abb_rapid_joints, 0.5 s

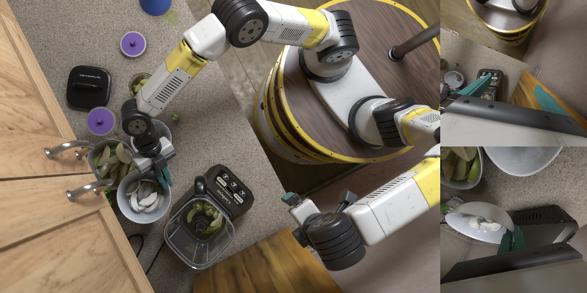R joints 24 39 25 80 22 54 -112, 733 -109 143, 24 65 -72, -96 5 -27, 6. L joints -14 6 -3 74 -9 102 9, 495 155 409, 0 0 -100, 0 100 0, 110. Camera 576 -64 1331, -3 -3 -100, -80 60 1
T_ROB_R: MoveAbsJ [24.5,38.8,24.6,79.6,22.4,54.5,-112.4], vmax, fine, tool0;
T_ROB_R: g_MoveTo 5.7;
T_ROB_L: MoveAbsJ [-13.7,6.3,-3.3,73.6,-8.8,101.5,8.7], vmax, fine, tool0;
T_ROB_L: g_MoveTo 110.0;

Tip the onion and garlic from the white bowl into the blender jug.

T_ROB_R: MoveAbsJ [25.4,27.8,23.1,77.5,27.3,64.0,-101.2], vmax, fine, tool0;
T_ROB_R: g_MoveTo 0.0;
